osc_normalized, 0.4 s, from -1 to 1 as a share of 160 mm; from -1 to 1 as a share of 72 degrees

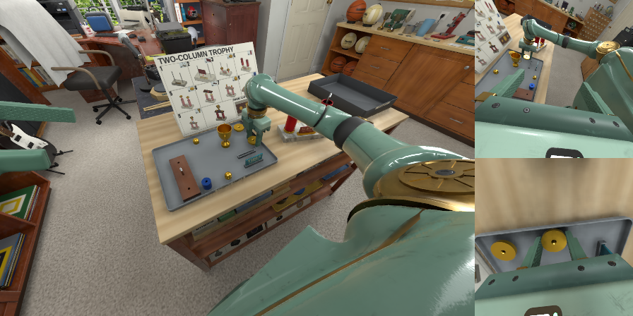R 521 -371 21, 0 0 -100, -100 1 0, 45. L 429 58 327, -17 -92 -37, -98 12 15, 110. Camera 170 -45 456, 53 -38 -76, -58 -82 0

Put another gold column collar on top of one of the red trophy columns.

[-0.035, -0.034, 0.177, 0.000, 0.000, 0.000, 0.37, 0.000, 0.000, 0.000, 0.000, 0.000, 0.000, -1.00]
